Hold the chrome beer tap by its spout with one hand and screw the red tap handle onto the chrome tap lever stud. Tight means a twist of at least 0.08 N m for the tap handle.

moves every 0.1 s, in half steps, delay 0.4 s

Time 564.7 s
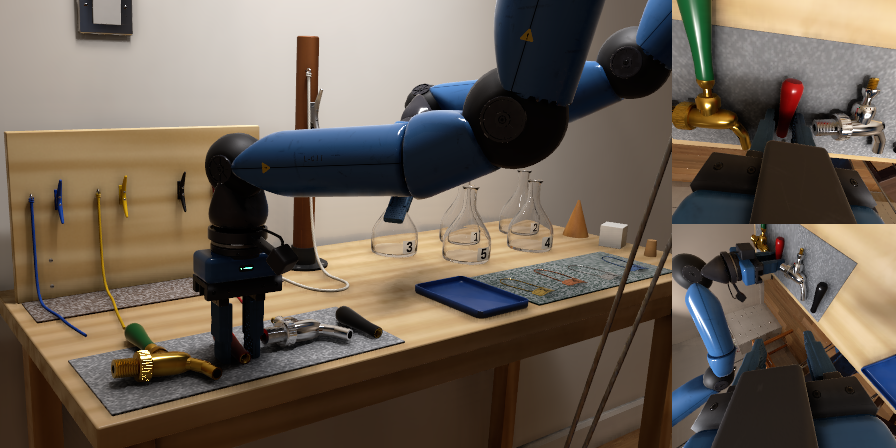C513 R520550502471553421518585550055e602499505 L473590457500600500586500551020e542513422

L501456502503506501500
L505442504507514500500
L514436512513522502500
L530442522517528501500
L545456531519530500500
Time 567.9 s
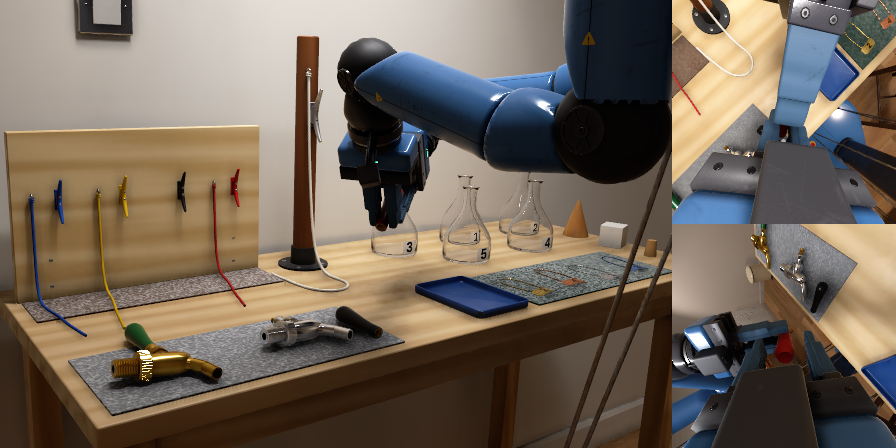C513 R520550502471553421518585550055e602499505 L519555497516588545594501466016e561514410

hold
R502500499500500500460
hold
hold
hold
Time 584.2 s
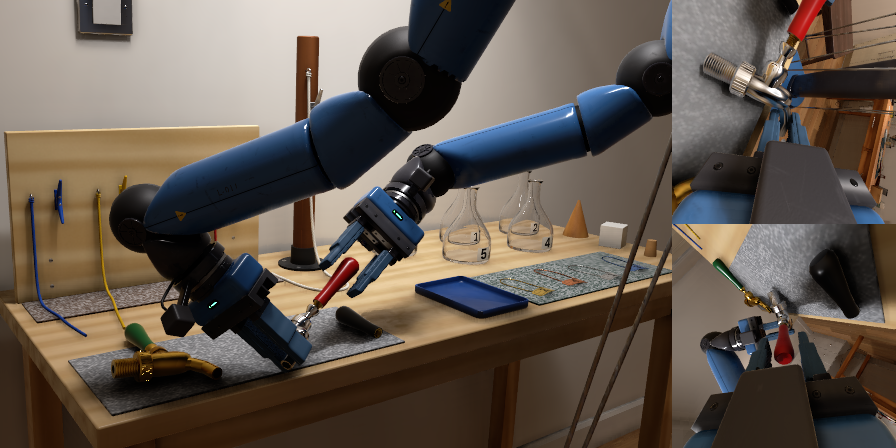C513 R503570473445552435568573501040e604504490 L492585444572569505562439451016e517505425

R502498499562442570500
R502500499560444571500
R500500500561444573500
R500500500560444571500
R500498500560444571500
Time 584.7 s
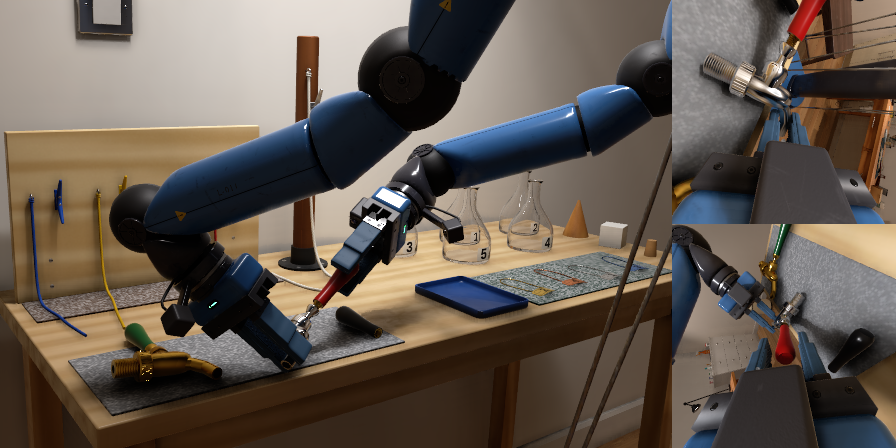C513 R503570473445552435493574566040e604504490 L492585444572569505562439451016e517505425

R502498499560444571500
R502500499562444570500
R502500499562442570500
R500498500560442571500
R500498500561444573500
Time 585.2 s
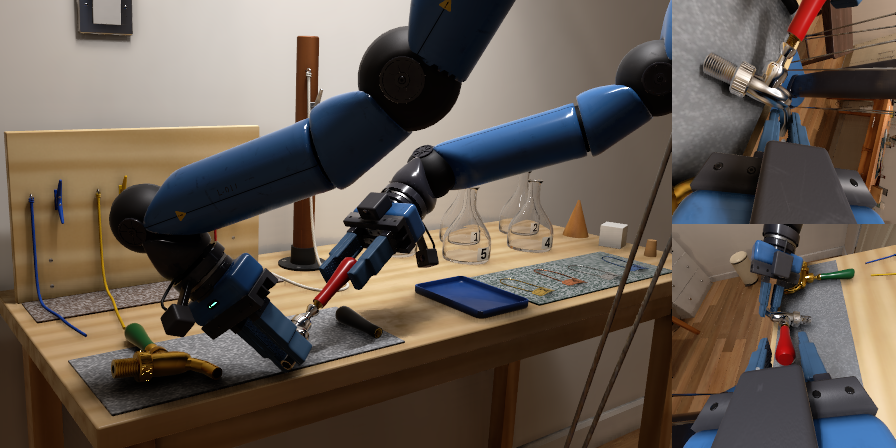C513 R503570473444551435425501566040e604504490 L492585444572569505562439451016e517505425

R500500500557448566500
R502500499534468540500
R500498500511490514500
hold
R500500500500500500500
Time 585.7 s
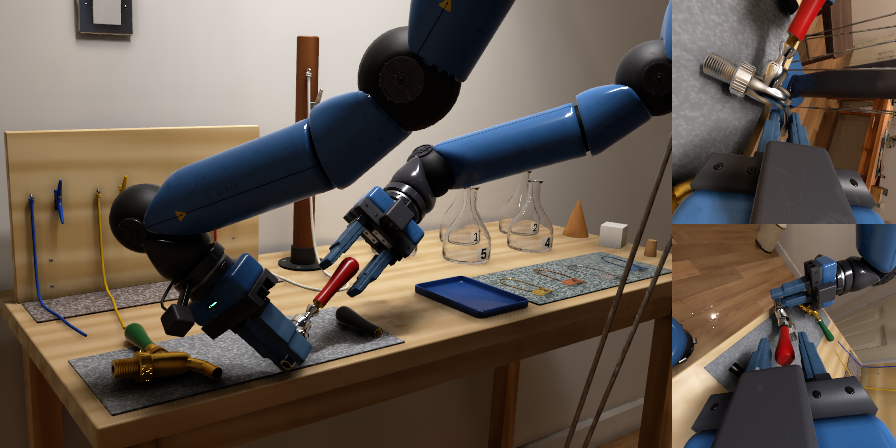C513 R503570473445552435432427500040e604504490 L492585444572569505562439451016e517505425

R502500499
hold
hold
R500500500500500500460
hold
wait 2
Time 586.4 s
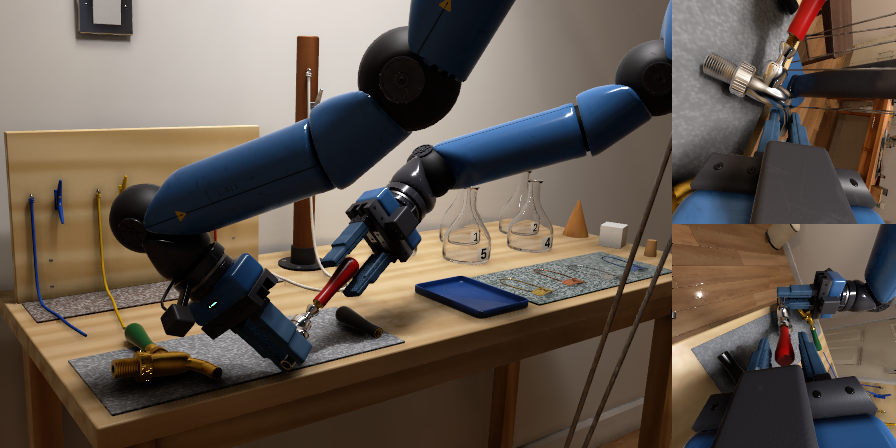C513 R503570473445552435441420486040e604504490 L492585444572569505562439451016e517505425

hold
L500498500502500499500
R502498499485512483500
R502498499461536456500
R500498500444552436500
R501498502440556429500
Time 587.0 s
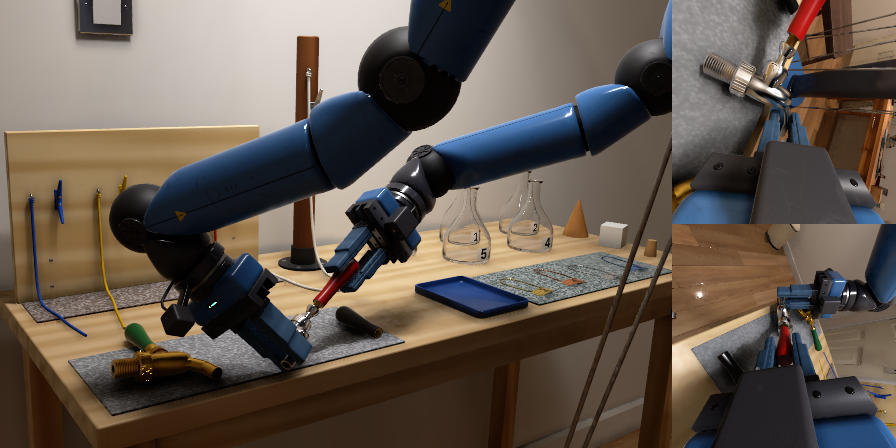C513 R503570473445552435441420486024e603503490 L492585444572569505562439451016e517505425

R501500502440556429500
R502500499440556429500
R502500499439556427500
R503500501439554427500
R503500501439554427500
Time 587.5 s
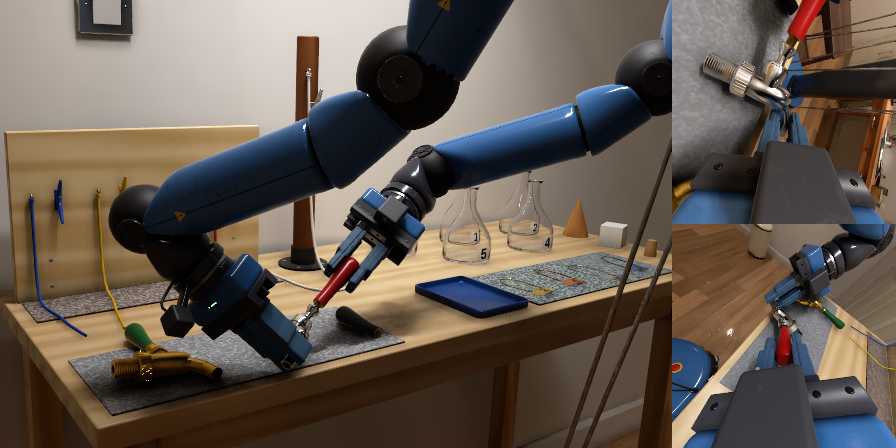C513 R503570473445552435417456535024e604504490 L492585444572569505562439450016e517505425

R502500499440556429500
R502498499440556429500
R502498499437556428500
R500498500438556430500
R500498500438556430500
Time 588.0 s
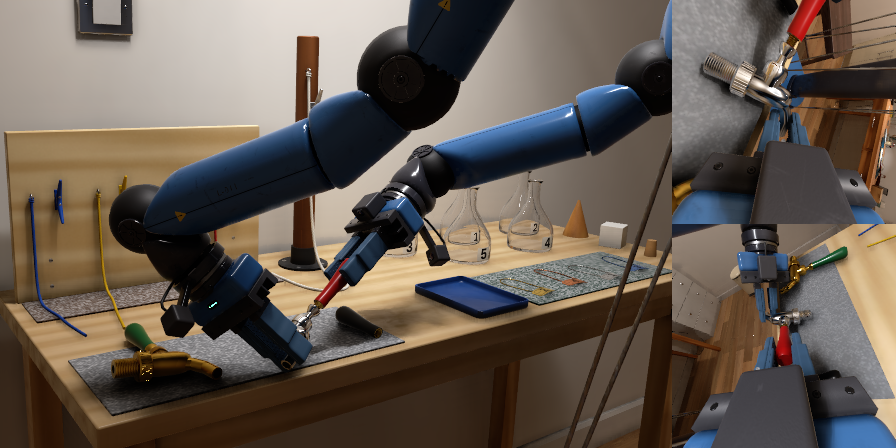C513 R503570473445552435449541576024e604504490 L492585444572569505562439450016e517505425

R503498501438556430500
R503498501440556429500
R503498501439556427500
R500498500439556427500
R500500500440556429500
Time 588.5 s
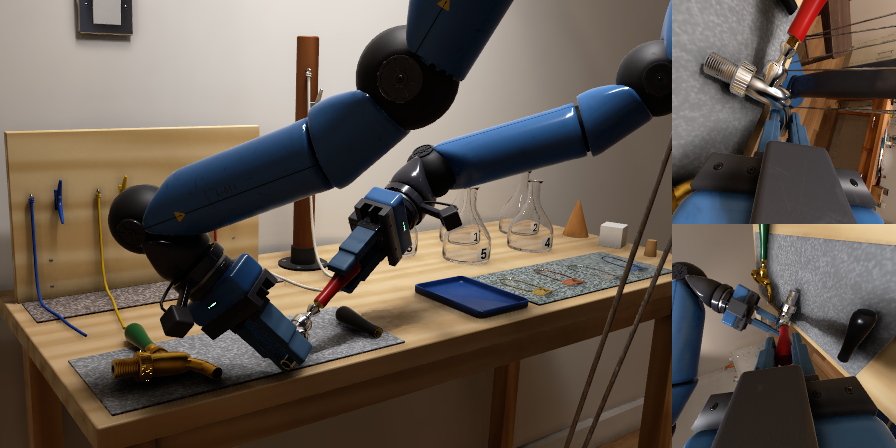C513 R503570473444552435532585541024e604504490 L492585444572569505562439450016e517505425

R503500501440556429500
R503500501440556429500
R503498501439556427500
R503498501437556428500
R501498502438556430500
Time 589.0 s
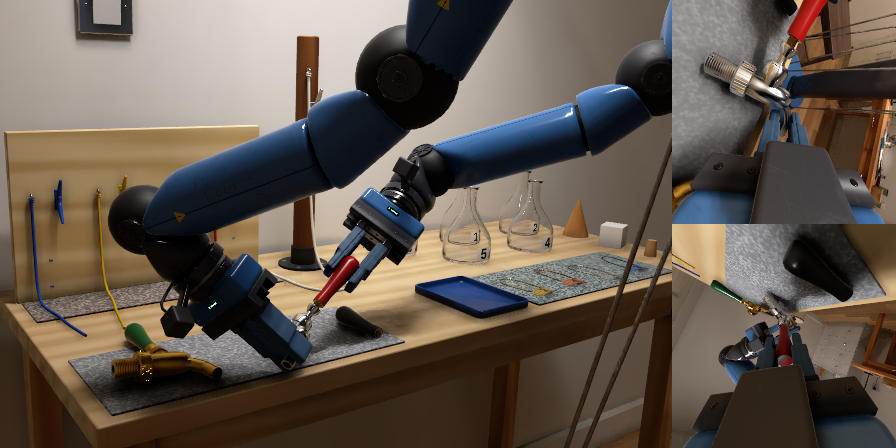C513 R503570473445552435582545466024e604504490 L492585444572569505562439450016e517505425

R501498502440556429500
R501498502439554427500
R501498502438556430500
R501498502438556430500
R501498502452544445500
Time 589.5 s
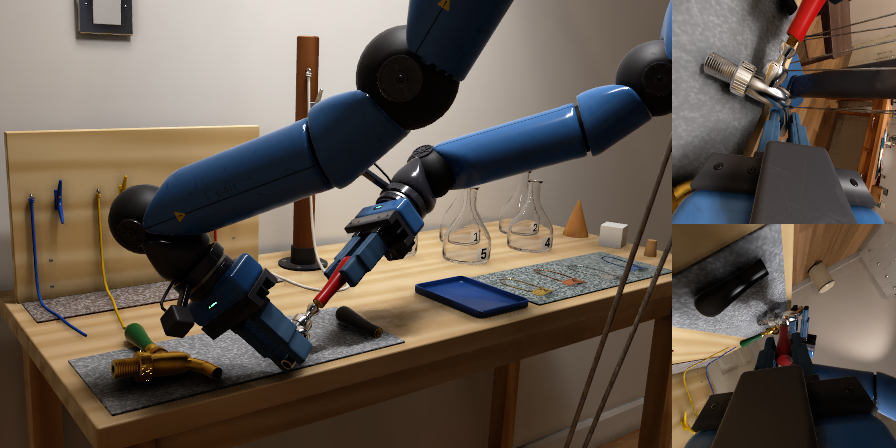C513 R503570473444552435551460424024e604504490 L492585444572569505562439450016e517505425

R501496502479520473500
hold
R501498502500500500500
hold
R501498502500500500517
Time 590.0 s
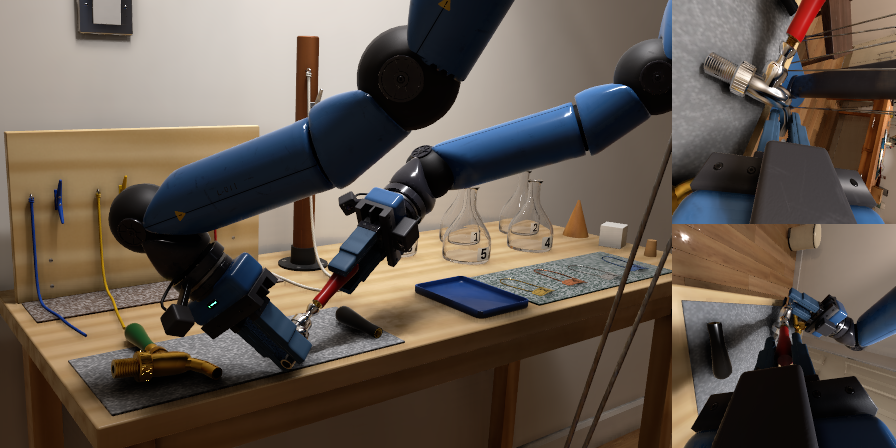C513 R503570473445552435475415454024e603503490 L492585444572569505562439451016e517505425

hold
hold
hold
hold
hold
R500500500515486517500
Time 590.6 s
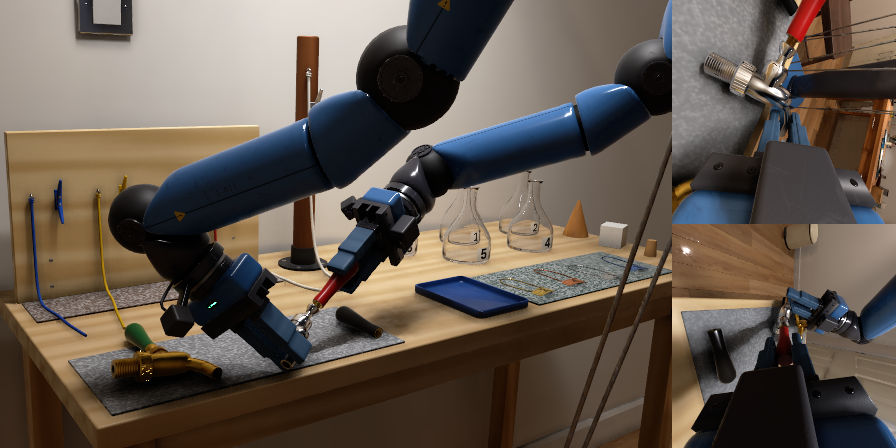C513 R503570473445552435470415457024e603503490 L492585444572569505562439450016e517505425

R500500500538464547500
R500498500554448565500
R500498500560444571500
R500498500560444571500
R502500499560444571500
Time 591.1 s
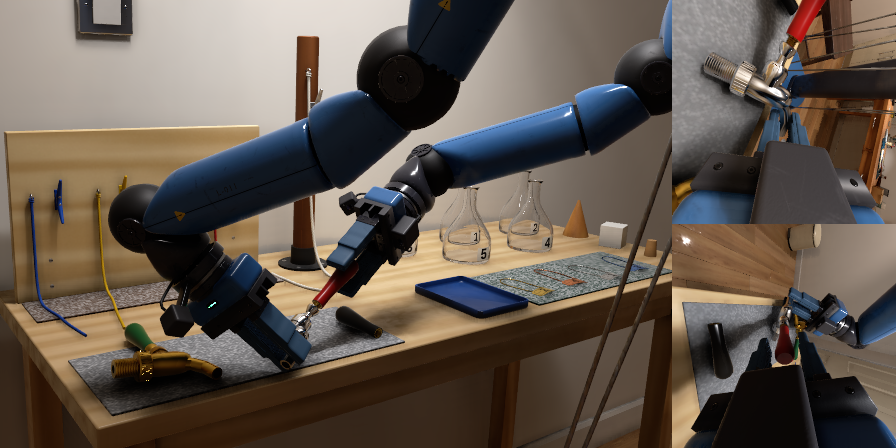C513 R503570473445552435483417447041e603503490 L492585444572569505562439450016e517505425

R500500500560442571500
R500500500560442571500
R500498500560444571500
R502500499560444571500
R500500500561442573500
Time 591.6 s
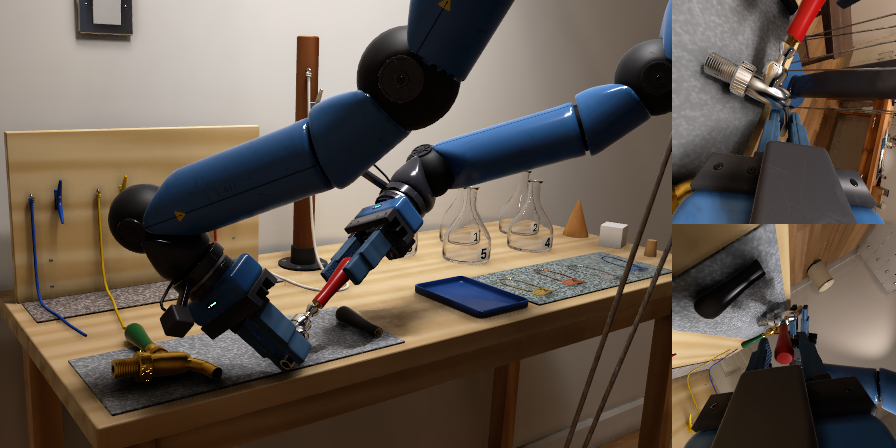C513 R503570473445552435562472426041e603503490 L492585444572569505562439450016e517505425

R500498500560442571500
R500498500560444571500
R500500500560444571500
R500500500560444571500
R500498500561444573500
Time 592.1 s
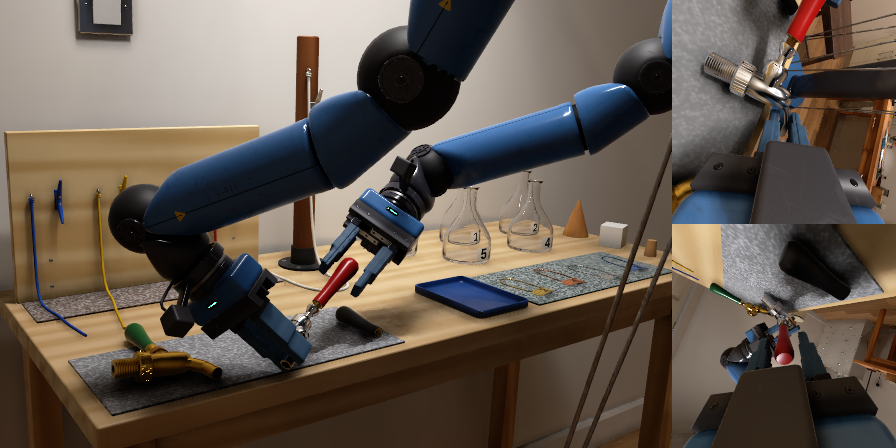C513 R503570473445552434580556478041e603503490 L492585444572569505562439450016e517505425

R500500500560444571500
R500500500562442570500
R500498500562442570500
R502498499560444571500
R503500501560444571500
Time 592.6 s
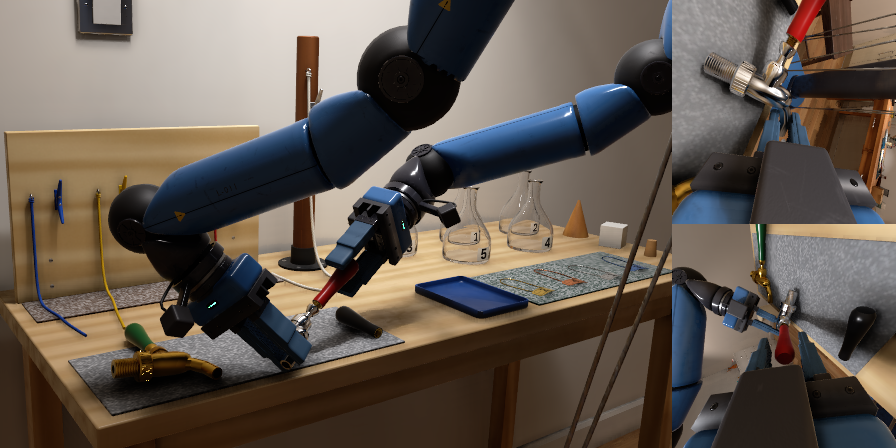C513 R503570473445552435518584551041e603503490 L492585444572569505562439450016e517505425

R501500502560444571500
R500500500560444571500
R500500500561442573500
R500500500561442573500
R500498500560444571500
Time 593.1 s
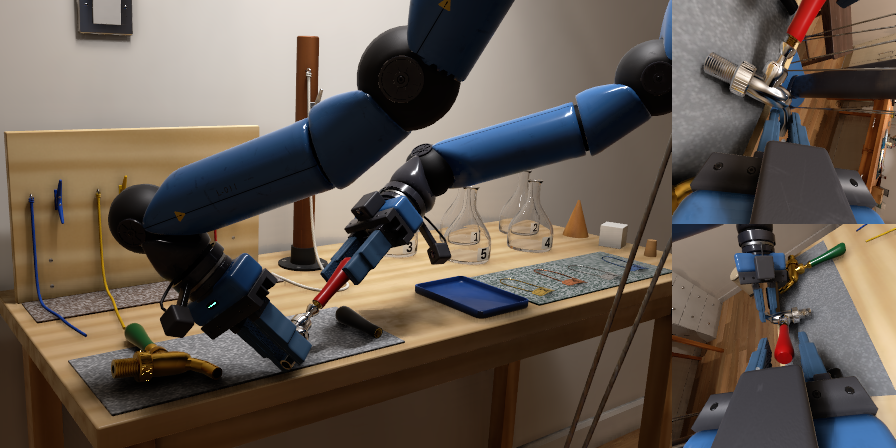C513 R503570474445552435439528574041e604504490 L492585444572569505562439450016e517505425

R500498500560444571500
R500500500560444571500
R500500500548458555500
R500500500523480526500
hold
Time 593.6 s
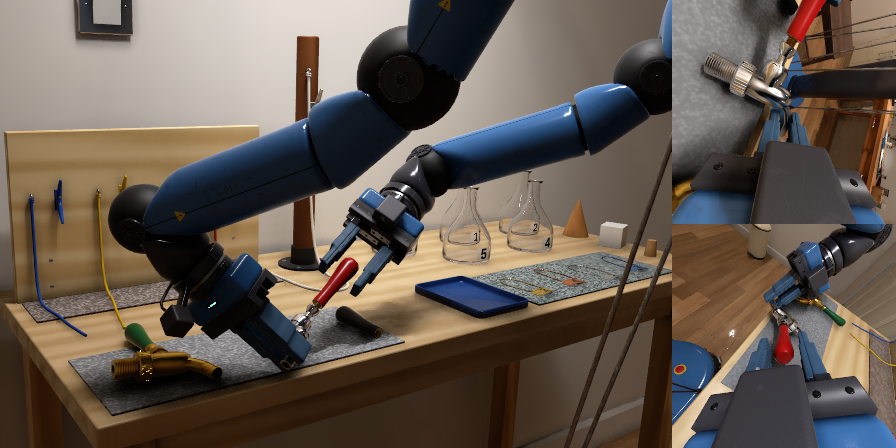C513 R503570474445552435420444523041e603503490 L492585444572569505562439450016e517505425

R500498500
R502498499500500500500
hold
R500500500
hold
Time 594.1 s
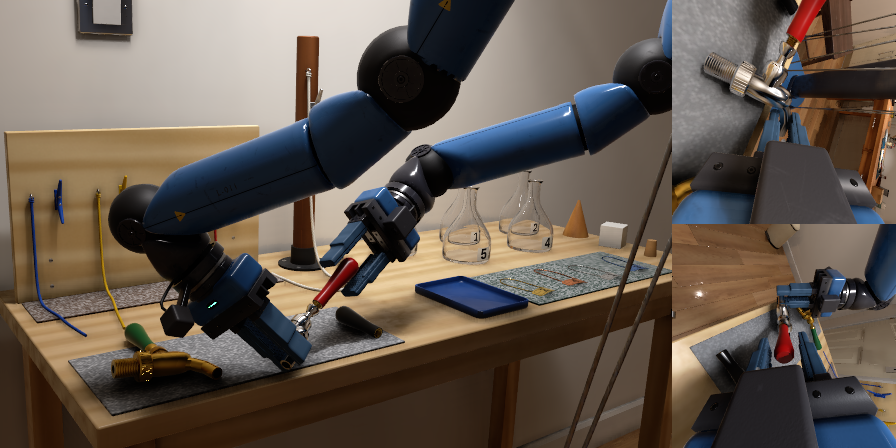C513 R503570474445552435441420486041e603503490 L492585444572569505562439450016e517505425

hold
R500498500500500500460
hold
hold
hold
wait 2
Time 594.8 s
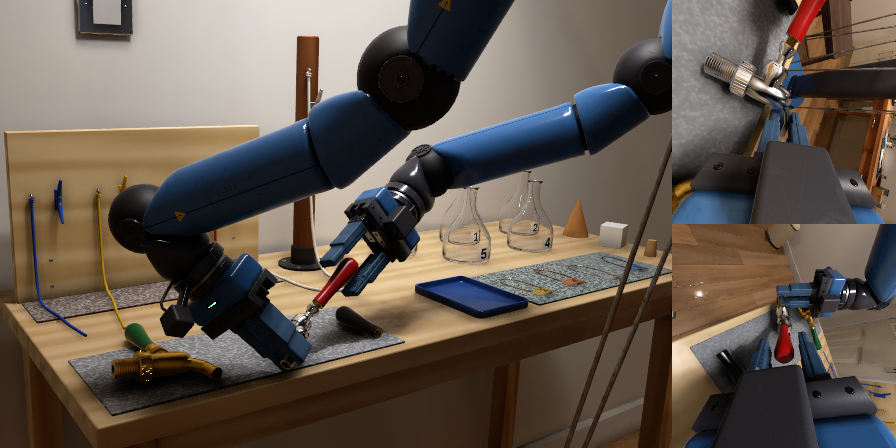C513 R502570474445552435441420486041e603503490 L492585444572569505562439450016e517505425

R502500499486514485500
R500500500461536456500
R500500500446550435500
R500498500440556429500
R502500499440556429500
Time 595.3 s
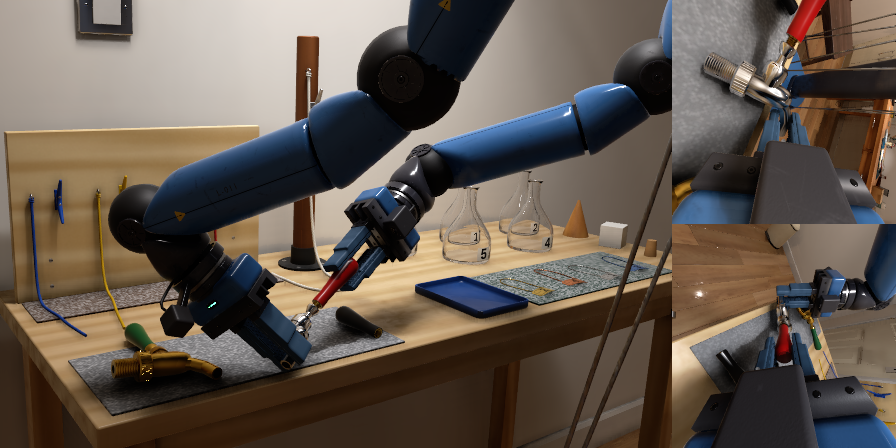C513 R503570474445552435441420486023e603503490 L492585444572569505562439450016e517505425

R500500500440556429500
R500498500439556427500
R500498500439556427500
R500498500438556430500
R502500499438556430500
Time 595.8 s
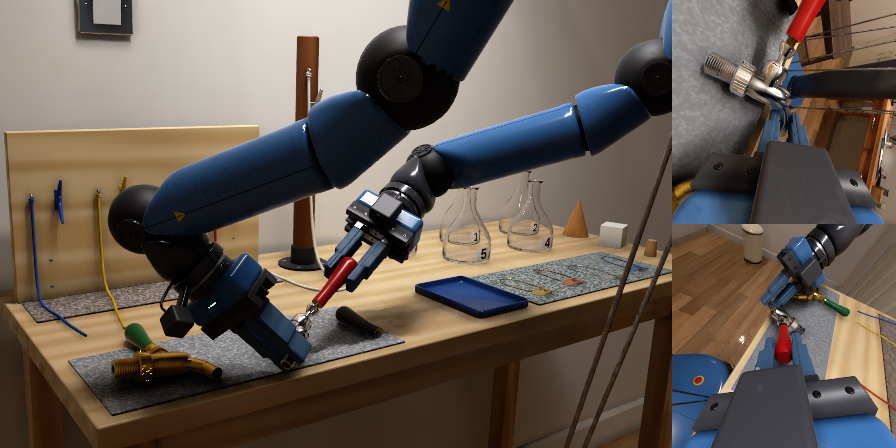C513 R503570474444552435417471548023e603503490 L492585444572569505562439450016e517505425

R502498499437556428500
R500498500438556430500
R500498500438556430500
R500498500438556430500
R500498500438556430500
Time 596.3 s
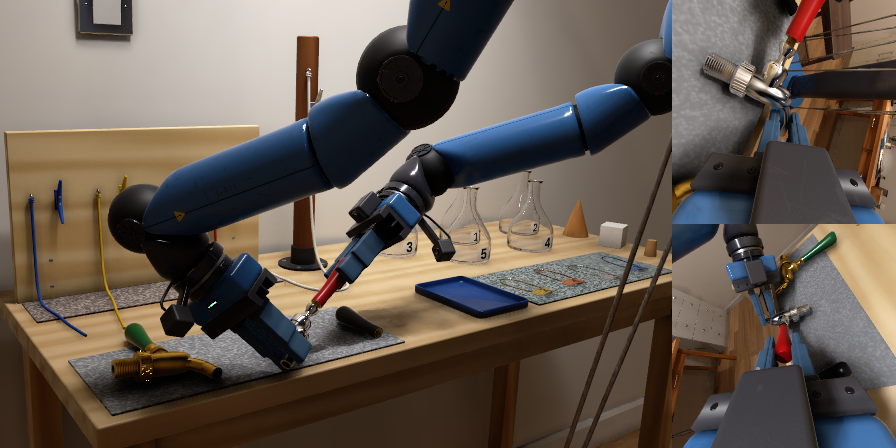C513 R502570474445553435464555575023e603503490 L492585444572569505562439451016e517505425

R500498500438556430500
R500498500438558430500
R500498500438558430500
R500500500438558430500
R500500500438558430500
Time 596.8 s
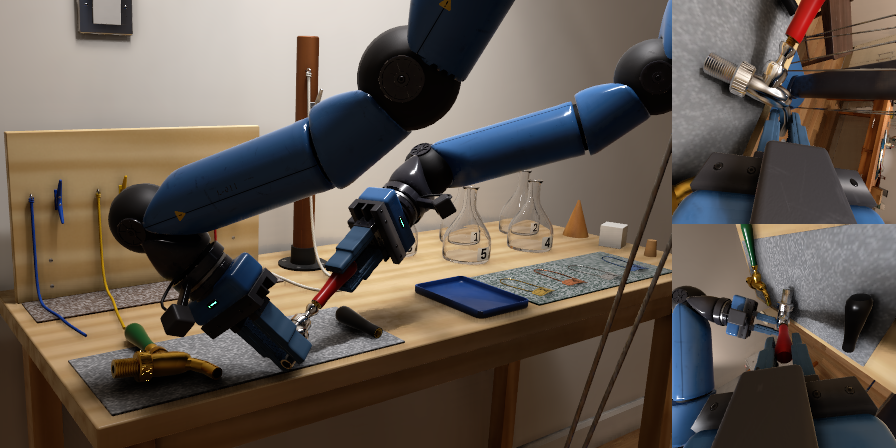C513 R503570473445553435547583528023e603503490 L492585444572569505562439451016e517505425

R500498500438558430500
R498498501440556429500
R498498501440556429500
R500500500440558429500
R502500499440558429500
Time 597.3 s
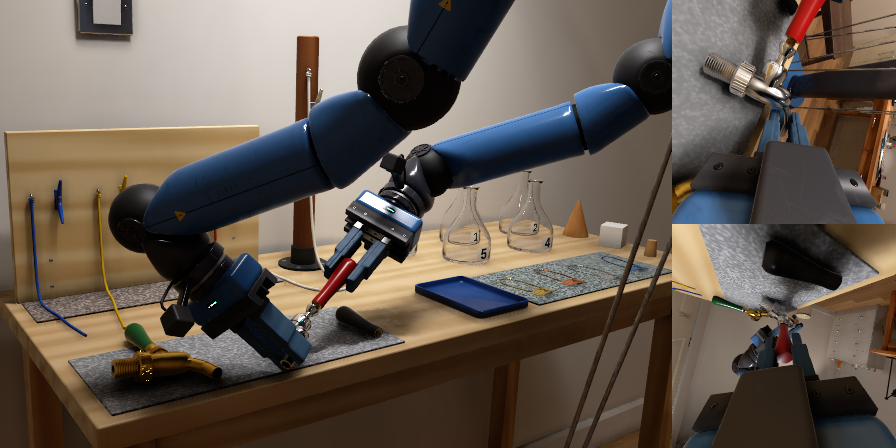C513 R503570473445552435583528453024e603503490 L492585444572569505562439451016e517505425

R502500499440558429500
R500500500440558429500
R500498500440556429500
R500498500453544446500
R500498500478520476500
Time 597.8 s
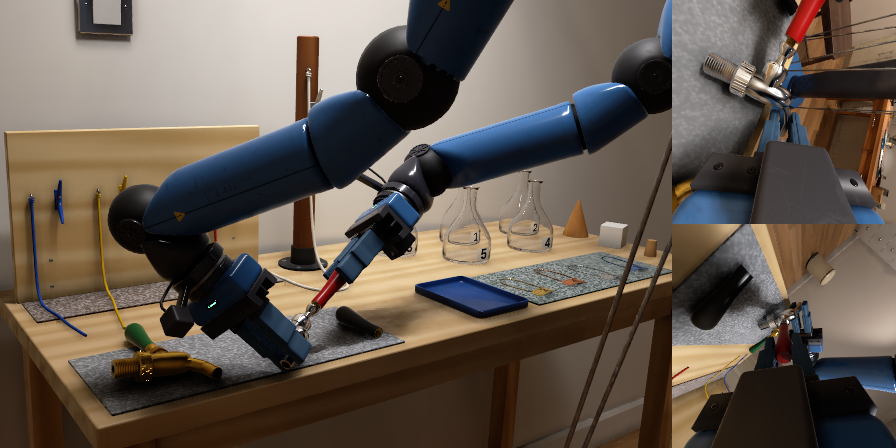C513 R502570473445552435536444425024e603503491 L492585444572569505562439450016e517505425

R500498500494504494500
hold
hold
hold
hold
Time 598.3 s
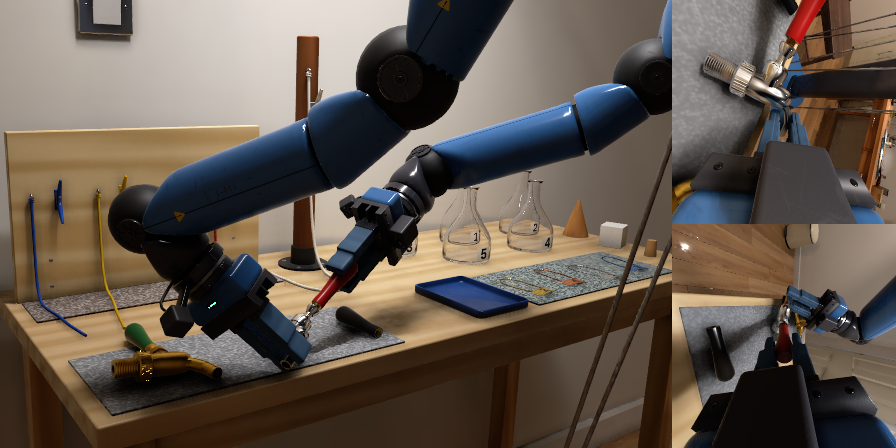C513 R502570473445552435472415456024e603503490 L492585444572569505562439450016e517505425

R502498499
hold
hold
R502496499500500500517
hold
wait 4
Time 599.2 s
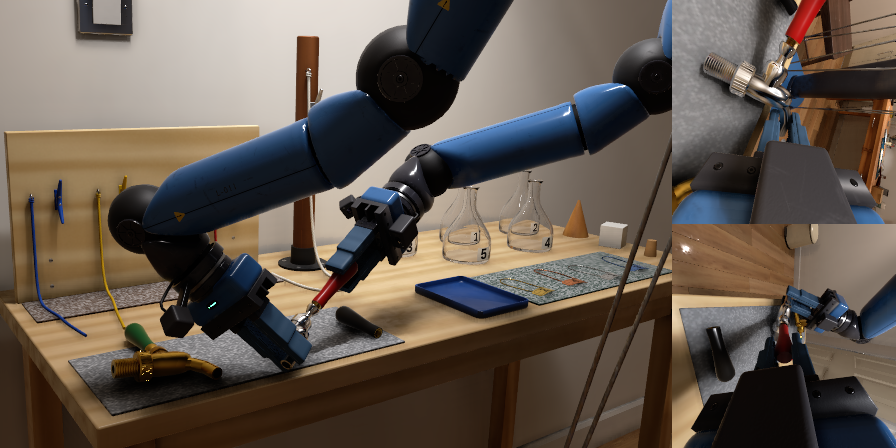C513 R502570473445552435471415456024e603503490 L492585444572569505562439450016e517505425

R500500500513488518500
R500500500537464545500
R502500499555448563500
R500498500560444571500
R502500499560444571500
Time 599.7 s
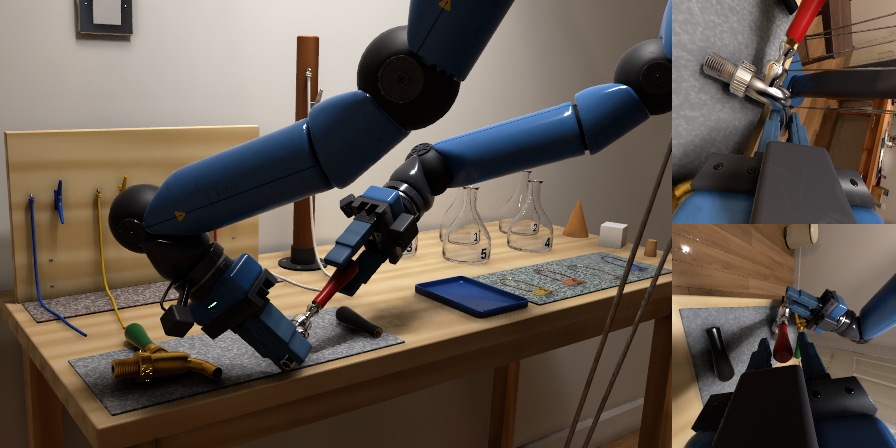C513 R502570473445552435473415455041e603503490 L492585444572569505562439450016e517505425

R500500500560444571500
R500500500560442571500
R500498500561442573500
R502498499561444573500
R502500499560444571500
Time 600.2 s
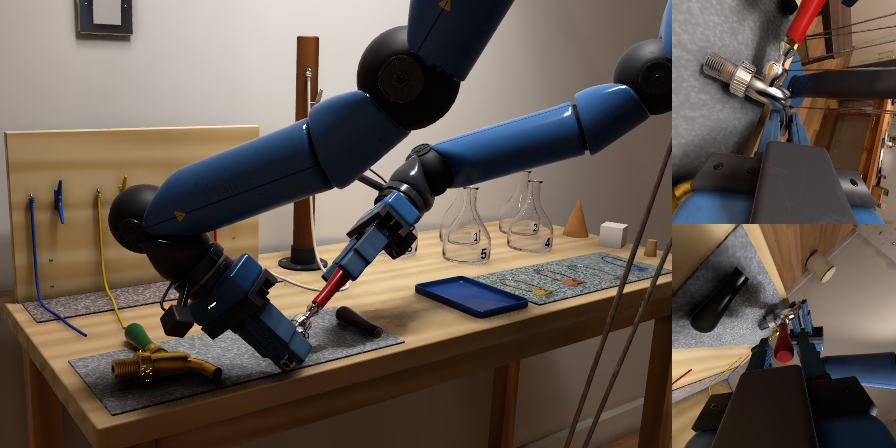C513 R502570473445552435548456424041e603503490 L492585444572569505562439450016e517505425

R500500500560444571500
R500500500560444571500
R502500499562444570500
R502498499562442570500
R500500500560442571500
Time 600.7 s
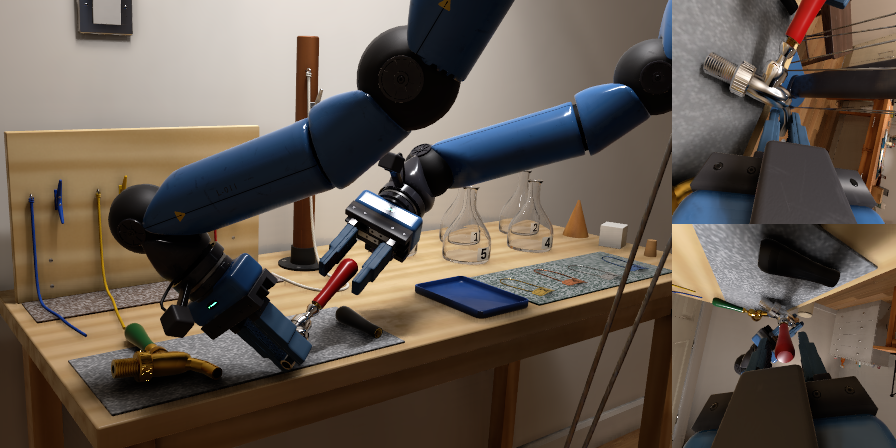C513 R502570473445552435583542463041e603503490 L492585444572569505562439450016e517505425

R501500502560444571500
R501500502560444571500
R500500500560444571500
R500498500560444571500
R502498499562444570500
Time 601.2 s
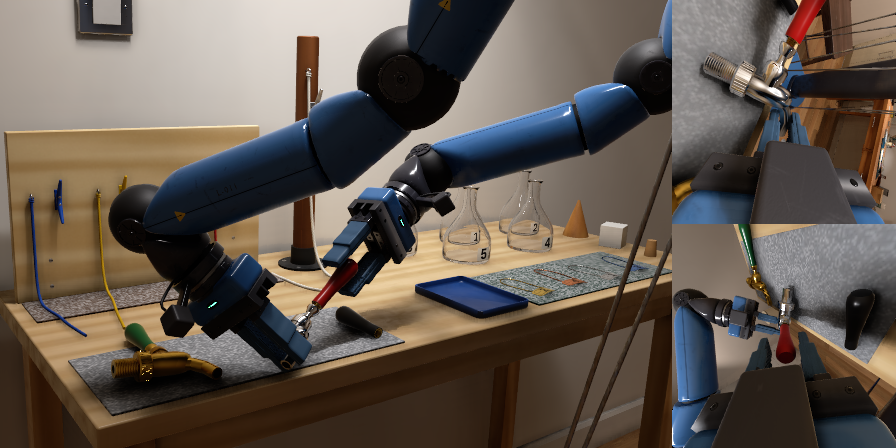C513 R503570473445552435535585539041e603503490 L492585444572569505562439450016e517505425

R502500499562444570500
R500500500560442571500
R500500500560442571500
R500500500560444571500
R502500499560444571500
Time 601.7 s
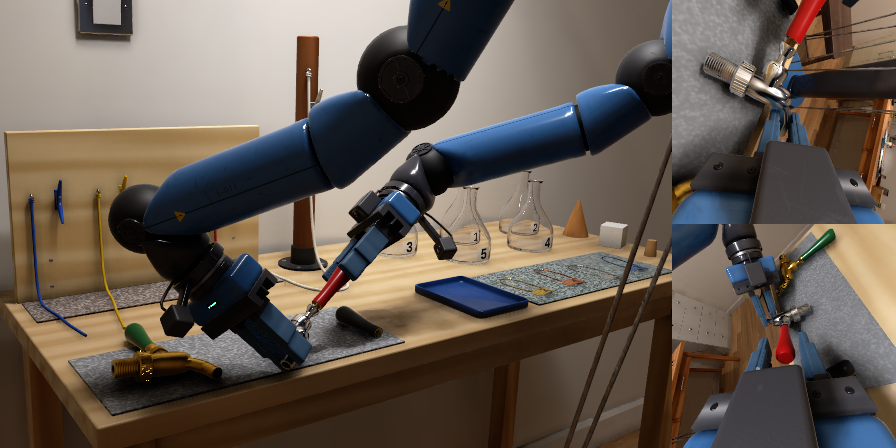C513 R503570473445553435452544576041e604504490 L492585444572569505562439450016e517505425

R502498499561444573500
R500498500561444573500
R500500500562444570500
R500500500547456554500
R502500499523478526500
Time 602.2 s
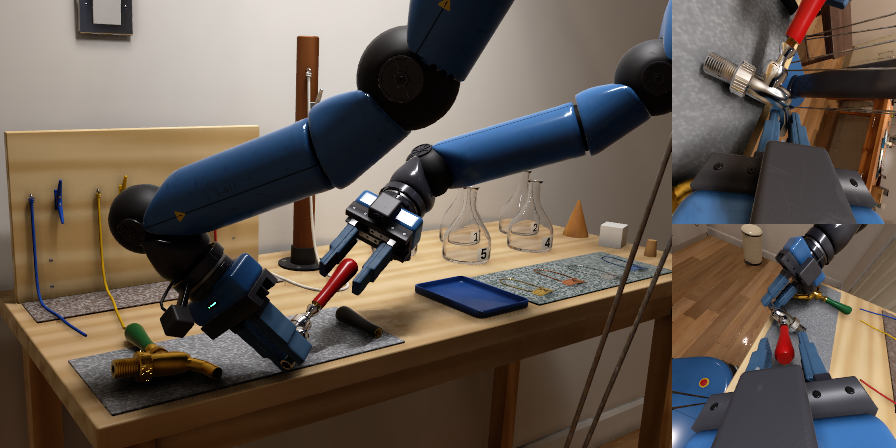C513 R503570473445552435417459537041e603503490 L492585444572569505562439450016e517505425

R500498500
hold
hold
R500500500500500500460
hold
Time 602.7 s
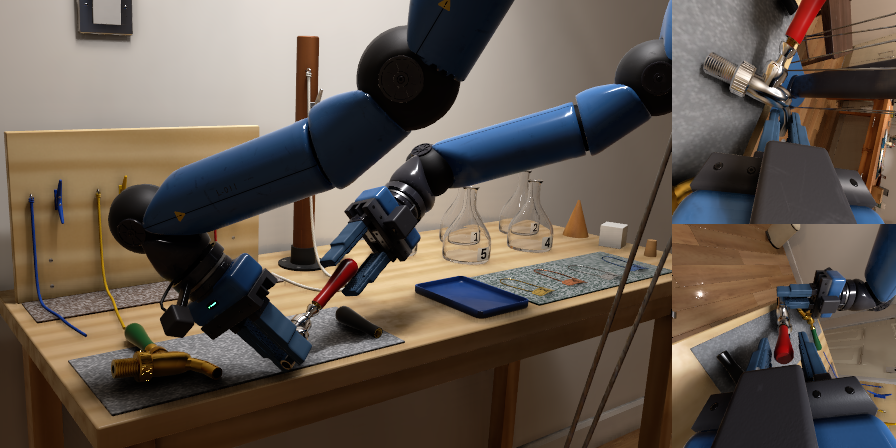C513 R503570473445552435441420485041e604504490 L492585444572569505562439450016e517505425

hold
hold
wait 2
R502498499486514485500
R500500500461536456500
R500500500444552436500
